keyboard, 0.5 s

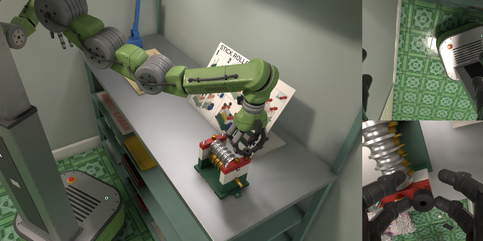R 208 649 667, 0 100 0, 96 0 26, 37, tips 18 -26 147, 18 26 147, -18 21 144, -18 -21 145. L -585 648 1410, 0 100 0, 63 0 -78, 126, tips 18 74 147, 18 -74 147, -18 -74 147, -18 74 147. Base. Camera 809, 1 63 77, 100 -2 0

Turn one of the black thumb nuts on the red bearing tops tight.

R> x11 thumb 0 7 0 index 0 -7 0 middle 0 7 3 ring 0 1 2
